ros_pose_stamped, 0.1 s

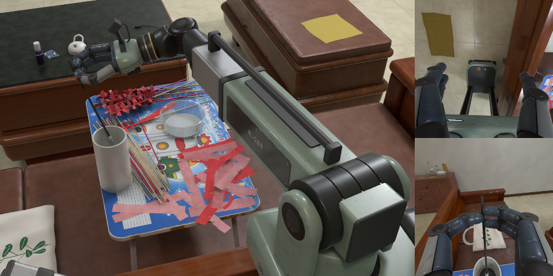R 392 -707 562, 97 -8 -25, -8 -100 0, 0, tips 0 -10 130, 12 7 131, -12 7 131. L 569 -11 614, 0 0 -100, 0 -100 0, 126, tips 0 75 145, 12 -74 147, -12 -74 147. Camera 377 292 1209, -20 -73 -65, -96 27 0
right_pose: {position: {x: 0.3921, y: -0.7072, z: 0.5621}, orientation: {x: 0.790, y: -0.034, z: 0.612, w: 0.024}}
right_gripper: {position: 0.0000}
right_thumb: {thumb_x: 0.0000, thumb_y: -0.0096, thumb_z: 0.1299}
right_index: {index_x: 0.0115, index_y: 0.0065, index_z: 0.1308}
right_middle: {middle_x: -0.0115, middle_y: 0.0065, middle_z: 0.1307}
left_pose: {position: {x: 0.5690, y: -0.0108, z: 0.6140}, orientation: {x: -1.000, y: 0.000, z: 0.000, w: 0.001}}
left_gripper: {position: 0.1261}
left_thumb: {thumb_x: 0.0000, thumb_y: 0.0752, thumb_z: 0.1454}
left_index: {index_x: 0.0115, index_y: -0.0741, index_z: 0.1465}
left_middle: {middle_x: -0.0115, middle_y: -0.0741, middle_z: 0.1465}

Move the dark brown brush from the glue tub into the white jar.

right_pose: {position: {x: 0.3864, y: -0.7066, z: 0.4989}, orientation: {x: 0.790, y: -0.037, z: 0.611, w: 0.026}}
right_thumb: {thumb_x: 0.0000, thumb_y: -0.0042, thumb_z: 0.1266}
right_index: {index_x: 0.0115, index_y: 0.0025, index_z: 0.1287}
right_middle: {middle_x: -0.0115, middle_y: 0.0029, middle_z: 0.1284}
